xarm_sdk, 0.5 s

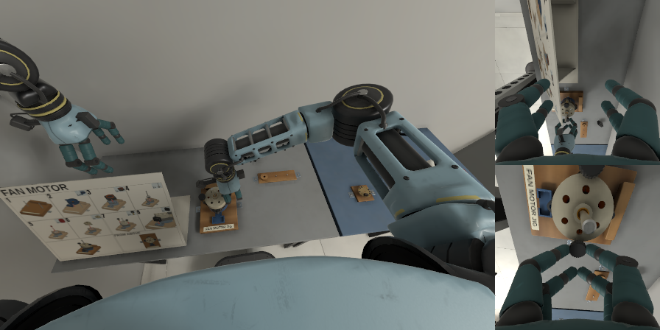R 363 11 910, 1 -9 -100, 99 12 0, 19, tips 19 -17 130, 19 18 131, -19 7 127, -19 -8 127. L 420 312 1114, 0 0 -100, 100 -3 0, 77, tips 18 47 131, 19 -47 131, -19 -47 131, -19 46 131. Base. Head -8 57. Camera 123 -8 1453, 53 -8 -84, -14 -99 0
right.set_servo_cartesian([363.0, 10.6, 909.6, -179.9, 4.9, 97.1])
right.set_gripper_position(148)
right.move_thumb(18.6, -17.4, 130.1)
right.move_index(18.6, 18.3, 130.6)
right.move_middle(-18.6, 7.3, 126.7)
right.move_ring(-18.6, -7.8, 127.2)
left.set_servo_cartesian([420.2, 312.4, 1114.4, -180.0, 0.1, 88.3])
left.set_gripper_position(587)
left.move_thumb(18.2, 46.7, 130.8)
left.move_index(18.6, -46.6, 131.2)
left.move_middle(-18.6, -46.5, 131.2)
left.move_ring(-18.6, 46.0, 131.3)
base.move(0.0, 0.0, 0.0)
head.move(-7.9, 57.2)

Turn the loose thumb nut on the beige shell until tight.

right.set_servo_cartesian([345.7, 17.6, 910.1, -180.0, 5.1, 37.7])
right.set_gripper_position(33)
right.move_thumb(18.6, -8.6, 127.3)
right.move_index(18.6, 3.5, 125.8)
right.move_middle(-18.6, 2.9, 125.4)
right.move_ring(-18.6, -4.4, 125.8)
left.set_servo_cartesian([419.8, 312.2, 1114.7, -180.0, 0.1, 88.3])
left.set_gripper_position(586)
left.move_thumb(18.2, 46.5, 130.8)
left.move_index(18.6, -46.3, 131.2)
left.move_middle(-18.6, -46.2, 131.2)
left.move_ring(-18.6, 46.0, 131.2)
